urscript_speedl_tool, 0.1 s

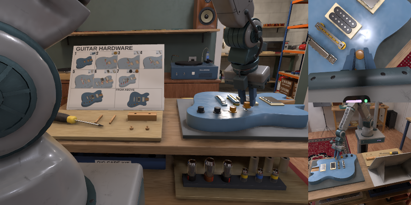R 296 184 559, 33 90 29, 67 -1 -74, 18. Camera 1134, -1 31 95, 100 2 0

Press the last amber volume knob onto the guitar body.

speedl(in_tool([-0.014, -0.001, 0.024, 0.00, 0.00, 0.00]), a=5)
rq_move(225)
